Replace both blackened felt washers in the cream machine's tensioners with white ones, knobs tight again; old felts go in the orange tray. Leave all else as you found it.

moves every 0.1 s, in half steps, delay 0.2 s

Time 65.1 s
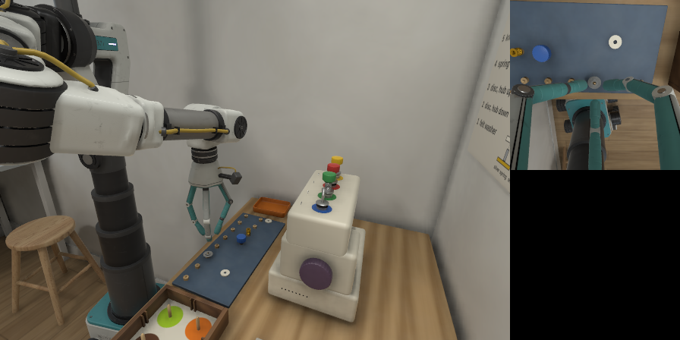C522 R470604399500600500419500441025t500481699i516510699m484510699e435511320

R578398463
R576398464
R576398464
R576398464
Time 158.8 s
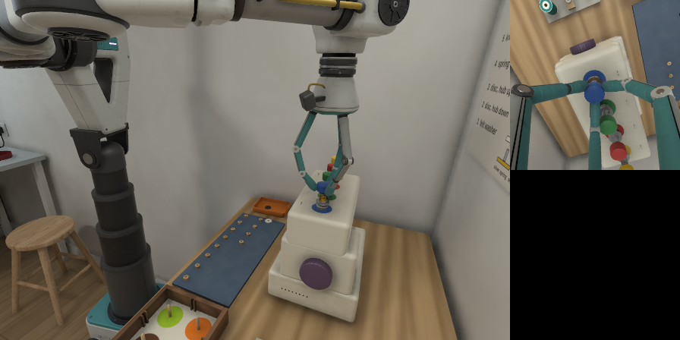C522 R532556370500600500472500596021t500483698i514509699m486508699e451481332

R498496501500628500500t500511497i486491495m511487495
R498496501498620501500t500513496i483490494m512485494
R496496501498584501500t500515495i480490492m514483492
Ri479491492m512482493
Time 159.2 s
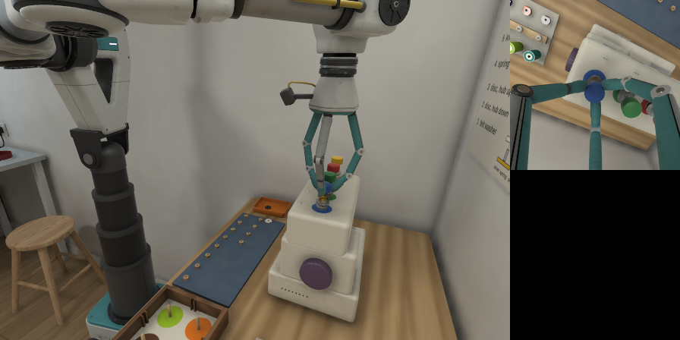C522 R533556370500600500556500583021t500482698i516507699m487509699e451480332

R494496502500514500500
Ri479492492m511481493
hold
Rt500511496i484494494m510488495
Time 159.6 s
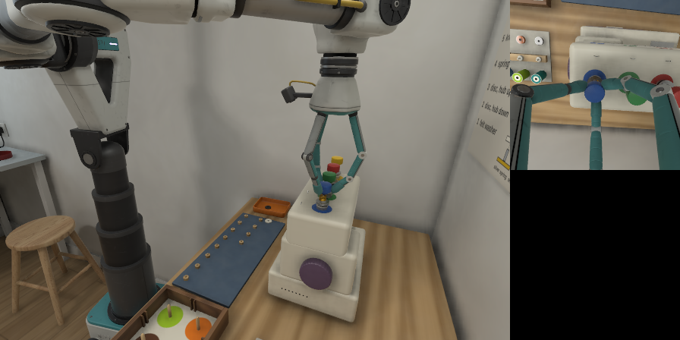C522 R533556369500600500576500564021t500482698i516507699m487509698e451480333

Rt500504499i495498499m503495499
Rt500499500i501500500m499500500
Rt500498500i501500500m499500500
R497498503t500498500i501501500m498500500
Rt500498500i502501500m498499500
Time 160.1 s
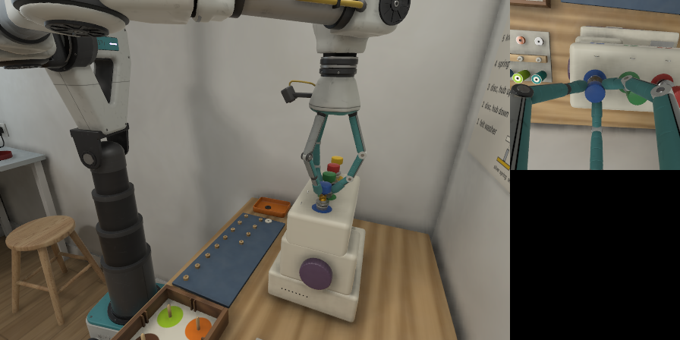C522 R532556369500600500577500564023t500482698i517508699m487511699e451480332

Rt500498500m498500499
Rt500499500m498500499
hold
Ri501501500m498500501
Rt500498501i501502500m497500501
Ri501502500m497500501
Ri501502500
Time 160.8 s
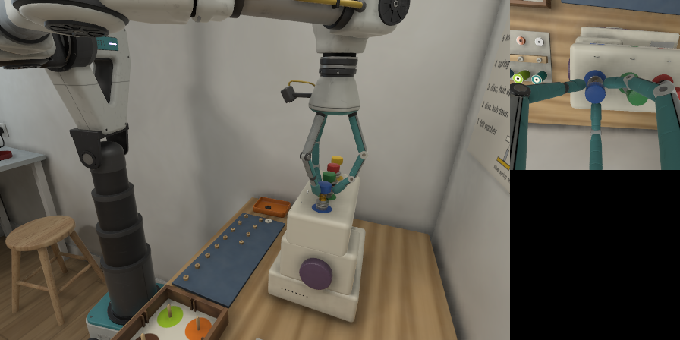C522 R532556369500600500577500564031t500478699i520510699m482512699e451480333

Rt500499500
R497492503i500501500m499500500
R497472503
R499452504
R503446514500498500500
R511454530500494500500
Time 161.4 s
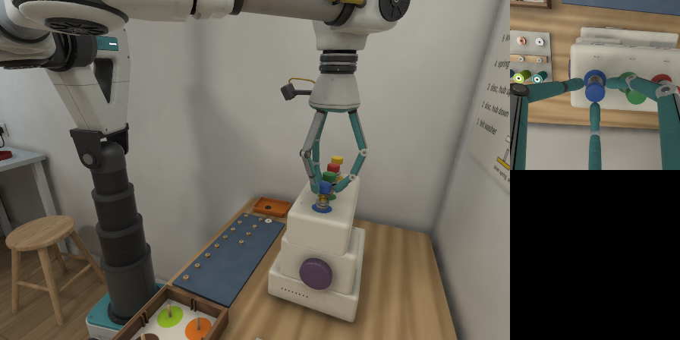C522 R532554369500600500577500564035t500476699i521512699m480512699e451479333

R525472561500492500500
R538486593500490500500
R546494615500488500500
R546500615500486500500
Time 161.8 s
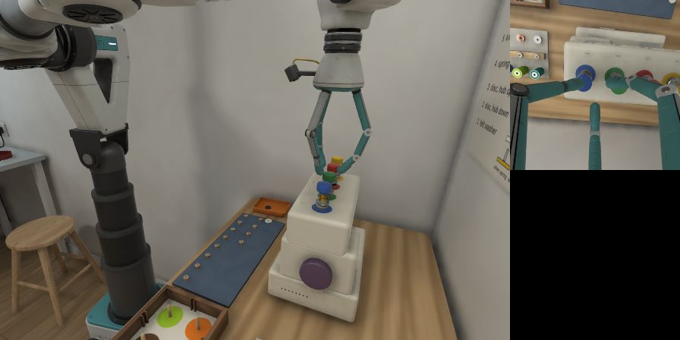C522 R535547376500600500574500567035t500476699i521512699m479512699e454476336

R536510591499488498500
R522524560499490498500
R510538528
R502548510500496500500
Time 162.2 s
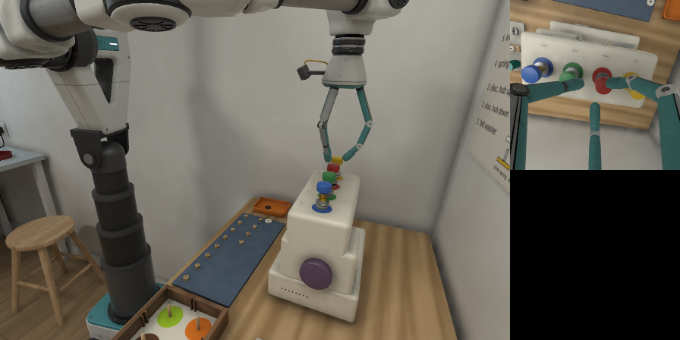C522 R542547393499600500570500572035t500476699i521512699m479512699e464476351

R498538501
hold
hold
hold
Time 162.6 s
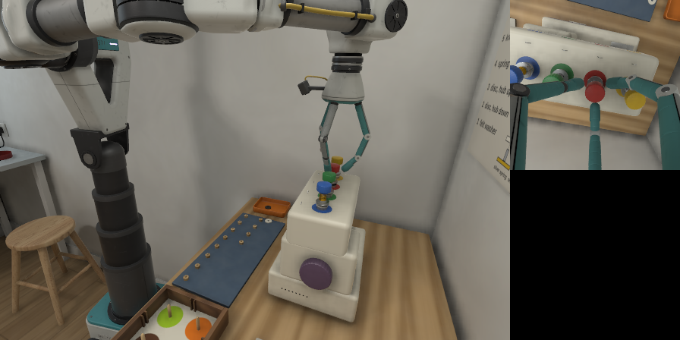C522 R544555396499600500567501574035t500476699i521512699m479512699e465480354

Rt500502500i498499500m502499500
Rt500504500i496497500m504498500
Rt500504500
Rt500504500i496498500m504498500
Rt500504500i496498500m504498500
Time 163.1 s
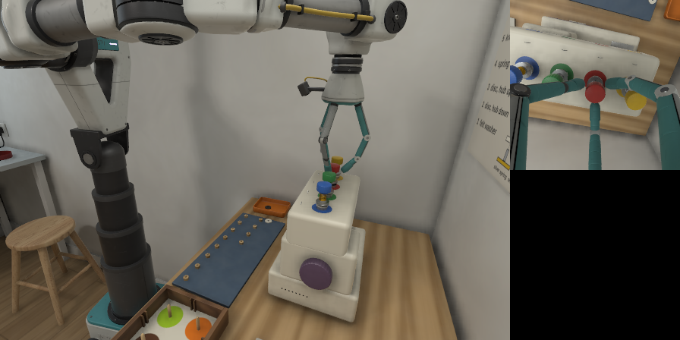C522 R544555396499600500567500574031t500478699i519511699m481511699e465480354

Rt500501500i497498499m503498499
Rt500505498i491495497m508495497
Rt500509496i486492494m513492494
Rt500511496i485491494m515492494
Rm514492495
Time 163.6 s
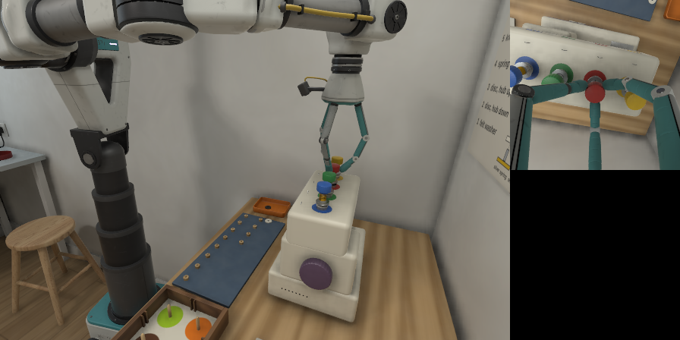C522 R544555396499600500567500574023t500482699i516509699m485509699e465480354

R499496503499492498500
R499496503499456498500
R499496503500414500500t500508498i488493496m511494496
R499496503500386500500
R499496503500376500500i488492496m512494496
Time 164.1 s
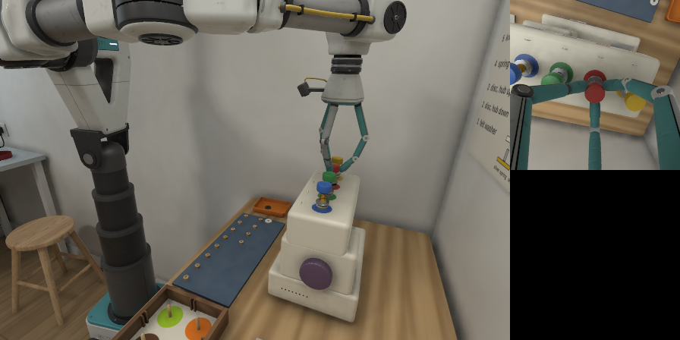C522 R544556396500600500561500579022t500483698i515509699m485508699e465480354

R499496503500372500500i488491495
R499496503500372500500t500510497i486490494m514493495
R499496503500370500500
R499496503499372498500
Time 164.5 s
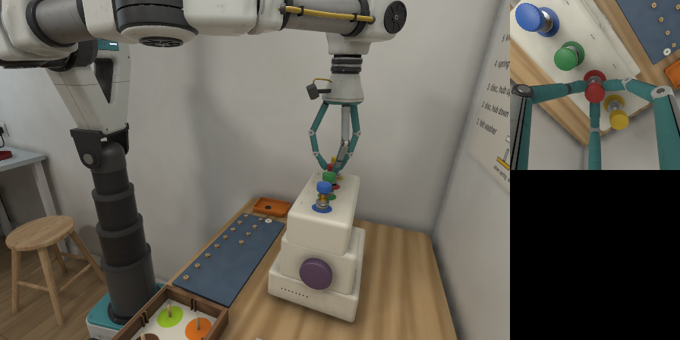C522 R544555396500600500503500600022t500483699i515509699m485508699e465481354

R498496501499372498500t500511496i484490493m515491494
R499496503500372500500e500498500
R499496503500370500500i484489494
R499496503500370500500i485489494
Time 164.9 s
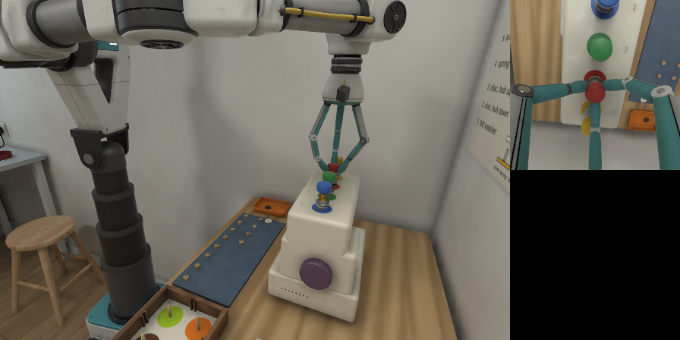C522 R544555396500600500425500566022t500483698i515509699m485509699e465482353

R499496503499372498500
R499496503500372500500
R497496503500372500500
R497496503500372500500
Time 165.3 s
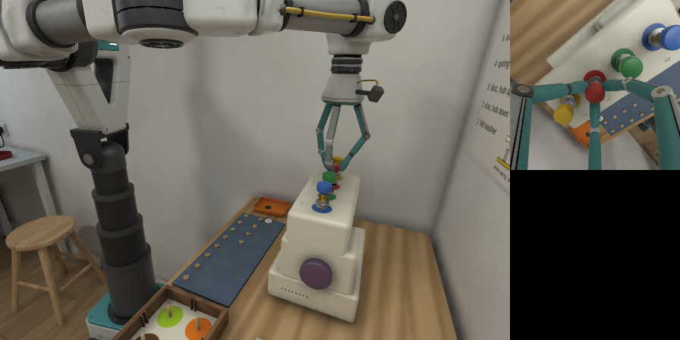C522 R544555396500600500400500493022t500483698i515509699m485508699e465482353

R497496503500372500500
R499496503500372500500
R499496503500370500500
R497496503502370499500t500511497i485489494m516493494
